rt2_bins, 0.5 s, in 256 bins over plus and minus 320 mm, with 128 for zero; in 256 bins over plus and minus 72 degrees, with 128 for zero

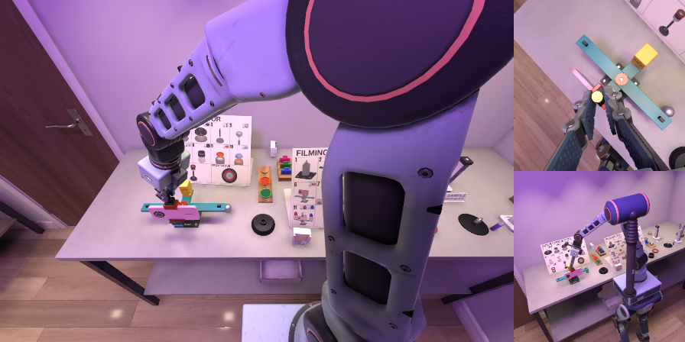R 362 394 231, 18 33 -92, 87 -50 -1, 14. Base. Head 0 46. Camera 0 135 695, 70 0 -72, 0 -100 0

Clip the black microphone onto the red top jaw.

0 128 128 128 127 128 128 200 128 128 128 128 128
